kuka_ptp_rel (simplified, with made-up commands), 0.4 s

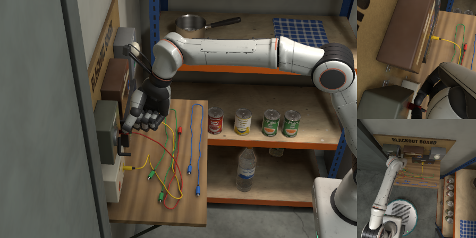R joints 5 24 73 -11 73 75, 782 19 231, 41 67 -62, 6 -70 -71, 0, tips 22 52 155, 26 79 157, 9 64 90, -14 61 80, -31 59 72. Torso joints 481. Base. Camera 492 1005 1160, 10 -75 -65, -99 -14 1

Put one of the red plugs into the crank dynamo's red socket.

PTP_REL {A1 -0.21, A2 0.10, A3 -0.24, A4 -0.14, A5 0.12, A6 0.22}
SET_thumb({thumb_x -0.5, thumb_y 0.9, thumb_z -0.4})
SET_middle({middle_x 0.0, middle_y -0.1, middle_z -1.6})
